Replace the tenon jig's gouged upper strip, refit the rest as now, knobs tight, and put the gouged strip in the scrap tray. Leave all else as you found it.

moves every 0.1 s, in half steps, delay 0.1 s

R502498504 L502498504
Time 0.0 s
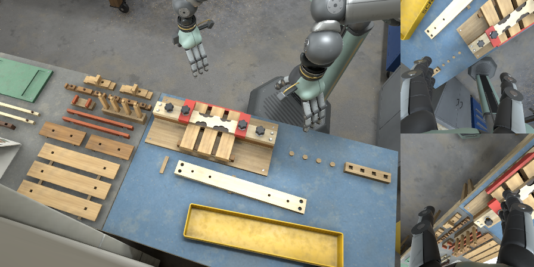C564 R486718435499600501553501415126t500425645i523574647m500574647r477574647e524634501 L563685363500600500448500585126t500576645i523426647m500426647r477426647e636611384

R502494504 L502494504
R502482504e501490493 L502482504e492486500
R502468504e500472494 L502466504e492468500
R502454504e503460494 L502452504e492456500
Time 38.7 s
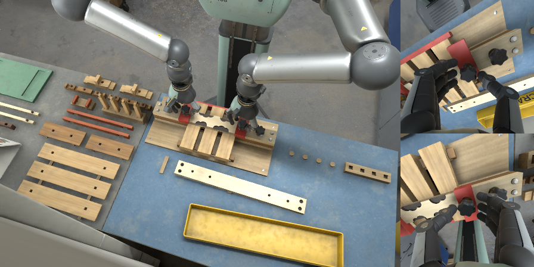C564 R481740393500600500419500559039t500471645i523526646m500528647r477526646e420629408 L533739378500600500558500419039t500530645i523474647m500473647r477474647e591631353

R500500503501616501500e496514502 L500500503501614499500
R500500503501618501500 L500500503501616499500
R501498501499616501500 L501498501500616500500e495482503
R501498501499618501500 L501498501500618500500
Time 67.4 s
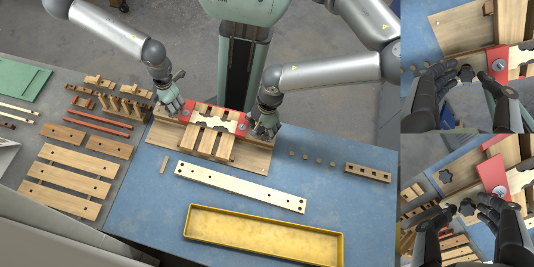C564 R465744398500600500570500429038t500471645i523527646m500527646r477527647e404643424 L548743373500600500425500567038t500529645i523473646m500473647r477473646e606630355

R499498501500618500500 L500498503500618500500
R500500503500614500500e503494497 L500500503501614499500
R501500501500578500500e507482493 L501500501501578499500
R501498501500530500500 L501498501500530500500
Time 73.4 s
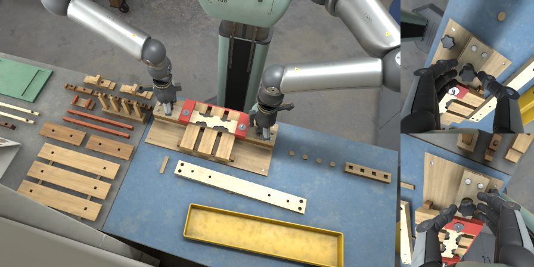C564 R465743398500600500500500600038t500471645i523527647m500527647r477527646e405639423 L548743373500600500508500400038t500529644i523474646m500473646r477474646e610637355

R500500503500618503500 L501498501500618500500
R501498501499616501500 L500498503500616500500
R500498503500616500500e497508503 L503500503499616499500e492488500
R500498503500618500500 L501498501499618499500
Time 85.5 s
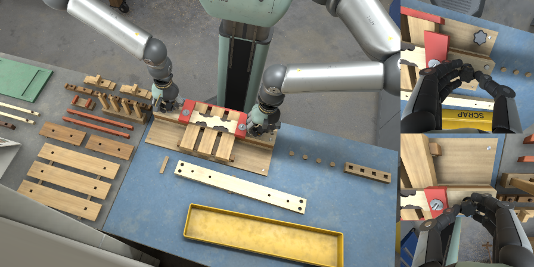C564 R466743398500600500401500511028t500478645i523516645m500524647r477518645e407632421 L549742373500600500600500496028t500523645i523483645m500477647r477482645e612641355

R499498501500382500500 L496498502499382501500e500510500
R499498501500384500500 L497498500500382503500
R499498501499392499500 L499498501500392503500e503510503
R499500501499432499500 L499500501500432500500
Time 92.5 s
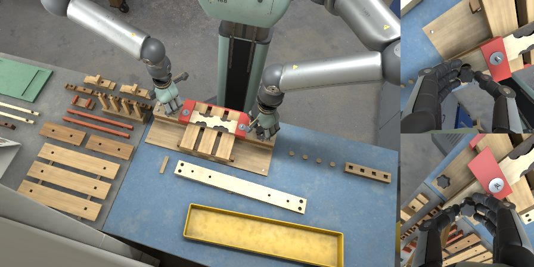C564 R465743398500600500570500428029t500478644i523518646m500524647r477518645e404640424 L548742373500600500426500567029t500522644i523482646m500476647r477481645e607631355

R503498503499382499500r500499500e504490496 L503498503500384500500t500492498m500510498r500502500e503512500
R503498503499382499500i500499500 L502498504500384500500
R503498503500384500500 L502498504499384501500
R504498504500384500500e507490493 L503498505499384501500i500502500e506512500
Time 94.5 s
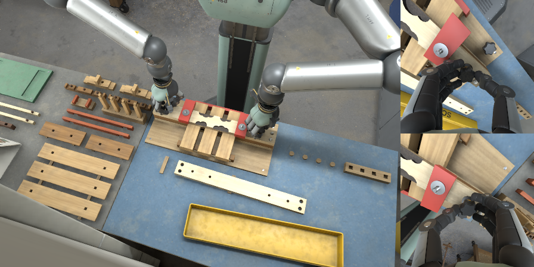C564 R466742398500600500410500457028t500478644i523516646m500524647r477517645e408631421 L549742373500600500588500547028t500522645i523485646m500476647r477484645e612640355

R499492501499432499500 L499494501500434500500
R500496503 L500496503500476500500t500490497m500510497r500501499
hold
hold
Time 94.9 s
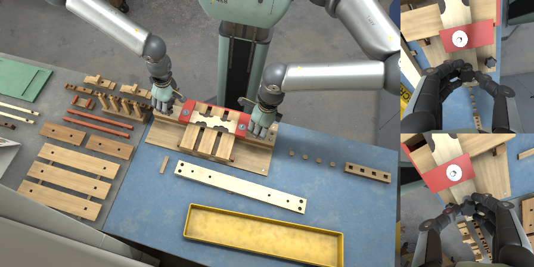C564 R465741398500600500444500417028t500478644i523516646m500524647r477517645e407629421 L548741373500600500553500585028t500522645i523485646m500476647r477484645e613641356

hold
hold
Rt500507498m500490497r500499500 L500498500
hold
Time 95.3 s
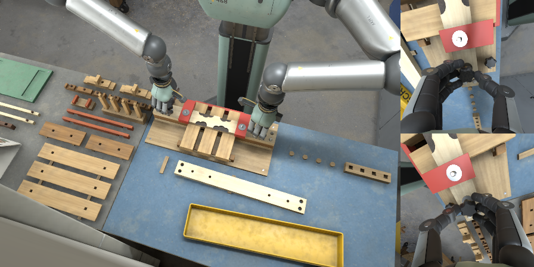C564 R465742398500600500443500418028t500478644i523516646m500524647r477517645e407629421 L548741373500600501553500585028t500521645i523485646m500476647r477485645e613641356

hold
R501492501 L500492500
R501484501 L500484500e496486502
R500476503 L501476501e499474501
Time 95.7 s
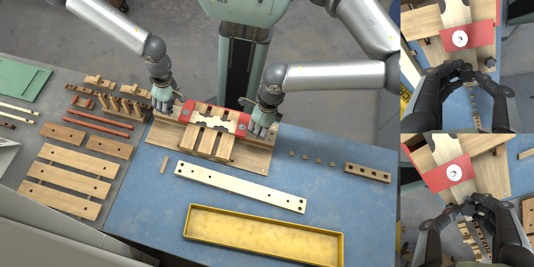C564 R466741398500600500443500418028t500478644i523516646m500524647r477516645e407629421 L548740373500600501553500585028t500522645i523485646m500476647r477485645e613641356

R497474500500506500500 L501474499499506499500e497462500
R489480485501538501500 L502480483499538499500t500492498m500512497r500500501e497462503
R477492469501572501500 L502490462500574500500e506474505
R469502454500588500500 L501502445501590499500e506488503
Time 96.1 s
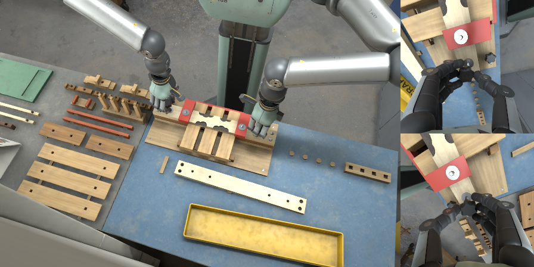C564 R464737397500600500434500425028t500478644i523516646m500524647r477516645e407626423 L549736371500600500563500578028t500521645i523485646m500475647r477485645e613634356

R464512447500592500500 L502512435501594499500e503504500
R460520443500594500500 L503520430500596500500t500493498m500510497
R458524441499592501500 L505526432500594500500t500495498r500499500
R465536450499578501500 L504536442500582500500i500499500
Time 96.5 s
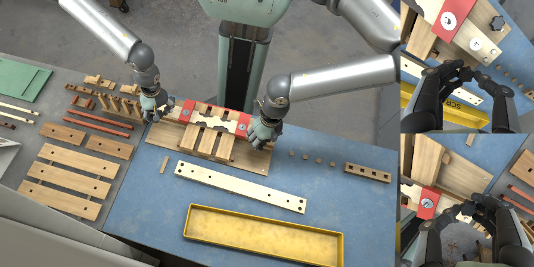C564 R456739385500600500401500484028t500478644i523516646m500524647r477516645e405629424 L549738357500600500598500520028t500521645i523485646m500475647r477485645e614633357

R472550462500558500500e508532483 L502548453500566500500t500496499m500509498
R485566481500532500500 L501566474499538501500t500495499m500511497
R495574493499512501500 L500576492497516500500t500492498i500501500m500512497r500501500e481540491
R500558500 L501560501e480532493
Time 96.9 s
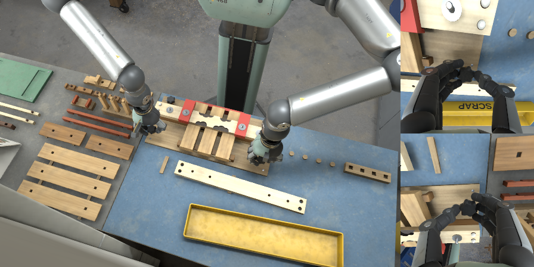C564 R450750377500600501404500528028t500478644i523516646m500524647r477516645e406637421 L549749347500600501596500472029t500522645i523484646m500475647r477484646e611639355

R501534501e504532493 L502534504t500491497i500502499
R503516503499500499500e496528502 L500514503m500511498
R500510506e496524504 L502508504t500493498i500499500m500510497
Rt500507499i500499500m500489497 Lt500495498r500499500
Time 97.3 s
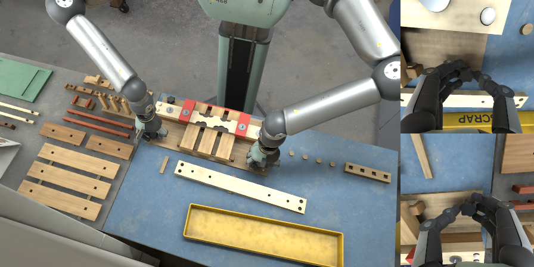C564 R450760377500600501404500529028t500478644i523516646m500524647r477516645e407644420 L549759346500600500596500471028t500521645i523486645m500475647r477485645e609644354

Lt500495499m500510497
Lm500511497
Lt500493498i500501500m500512497r500501500
Rt500506499m500491498 Lt500494498m500509498
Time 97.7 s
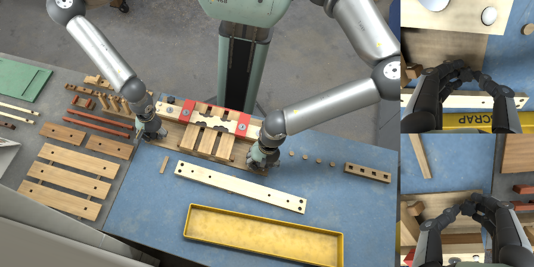C564 R450760377500600500404500529028t500478645i523516645m500524647r477516645e407645420 L549759347500600500596500471028t500522645i523485645m500476647r477484646e609644354

Rt500502499m500497499 Lt500498499i500501500m500503499r500501500
Rt500499500i500501500m500501500 Lt500501500i500499500m500499500r500499500
Rr500501500 Li500498500r500498500
Rt500499500i500502500m500501500r500502500 Lt500501500m500499500
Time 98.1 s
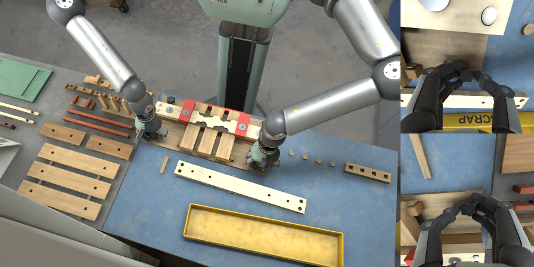C564 R450760377500600500404500529030t500478645i523516645m500525647r477516645e407645420 L549759347500600500596500471030t500522645i523486645m500475647r477485645e609644354

Rt500499500i500502500m500501500 Lt500501500i500498500m500499500r500497500
Rt500497500i500504500m500503500r500504500 Lt500503500i500496500m500497500r500496500
Rt500493500i500509501m500505500r500508501 Lt500507500i500490501m500494500r500491501
Rt500494500i500509501r500509501 Li500490501m500496500r500491501
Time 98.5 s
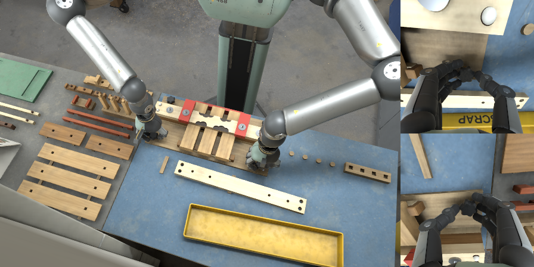C564 R450760377500600500404500529033t500476645i523518646m500527647r477518645e407645420 L549759347500600500596500471033t500524645i523483645m500473647r477482646e609644354

Ri500508501m500501499 Li500492501m500498500
Rr500505501 Lm500501499
Rm500498499 Lt500501500m500503499r500498500
R501496501
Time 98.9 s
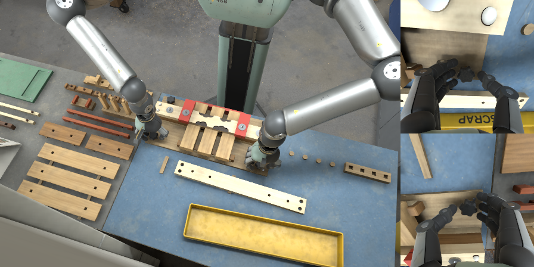C564 R450760377500600500404500529041t500470645i523527647m500529646r477527646e407645420 L549759347500600500596500471042t500530645i523473647m500470647r477473646e609644354

R501486501m500499500 L500488503i500499500
R501476501500506500500 L500474503500506500500
R503464503500540500500 L497464503500540500500
R507458504500576500500 L495458506500574500500
